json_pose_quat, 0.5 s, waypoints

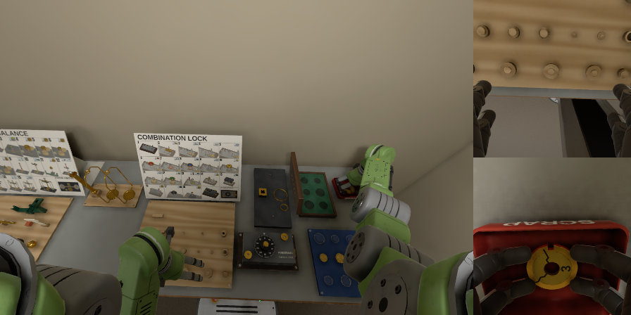R 548 -501 -6, 0 0 -100, -5 100 0, 36, tips 18 -27 130, 18 25 130, -18 26 130, -18 -26 130. L 189 186 121, 0 0 -100, 0 -100 0, 126, tips 18 74 147, 18 -74 147, -18 -74 147, -18 74 147. Base. Camera 107 0 795, 61 2 -79, 2 -100 0
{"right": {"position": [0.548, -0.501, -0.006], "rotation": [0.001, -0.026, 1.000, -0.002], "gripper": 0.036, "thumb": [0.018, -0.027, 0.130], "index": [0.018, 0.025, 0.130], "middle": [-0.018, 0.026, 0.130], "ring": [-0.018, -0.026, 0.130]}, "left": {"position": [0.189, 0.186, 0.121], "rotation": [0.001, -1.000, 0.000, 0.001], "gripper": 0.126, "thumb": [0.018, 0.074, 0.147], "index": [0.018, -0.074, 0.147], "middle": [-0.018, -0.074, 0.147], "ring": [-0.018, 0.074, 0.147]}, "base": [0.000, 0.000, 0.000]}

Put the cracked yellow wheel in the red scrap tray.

{"right": {"position": [0.548, -0.500, -0.007], "gripper": 0.040, "thumb": [0.018, -0.029, 0.130], "index": [0.018, 0.028, 0.131], "middle": [-0.018, 0.029, 0.131], "ring": [-0.018, -0.027, 0.131]}, "left": {"rotation": [0.000, -1.000, 0.000, 0.001]}}
